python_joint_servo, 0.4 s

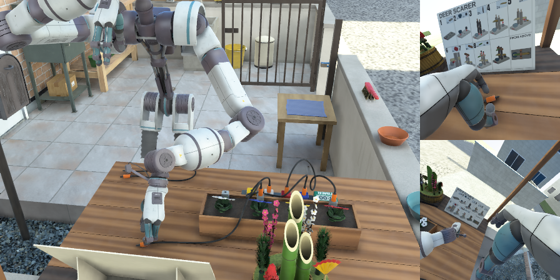R joints 119 21 -63 112 70 -114 81, 598 69 566, 1 0 -100, 100 0 1, 119, tips 21 -14 152, 30 130 154, 6 130 155. L joints 58 36 -46 92 20 -68 76, 828 197 27, 15 -26 -95, -89 -46 -1, 18, tips 24 -32 133, 25 -85 135, 9 -55 93. Torso joints 500. Camera 1709 598 926, -85 -17 -50, -19 98 -2
right.servo_j([2.085, 0.362, -1.100, 1.957, 1.220, -1.982, 1.408])
right.gripper.move(0.119)
right.move_thumb(0.021, -0.014, 0.152)
right.move_index(0.030, 0.130, 0.154)
right.move_middle(0.006, 0.130, 0.155)
left.servo_j([1.011, 0.622, -0.806, 1.613, 0.355, -1.179, 1.321])
left.gripper.move(0.018)
left.move_thumb(0.024, -0.032, 0.133)
left.move_index(0.025, -0.085, 0.135)
left.move_middle(0.009, -0.055, 0.093)
torso.move(0.500)

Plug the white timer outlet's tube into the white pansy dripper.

left.servo_j([1.011, 0.618, -0.805, 1.588, 0.356, -1.158, 1.312])
left.move_middle(0.008, -0.054, 0.092)
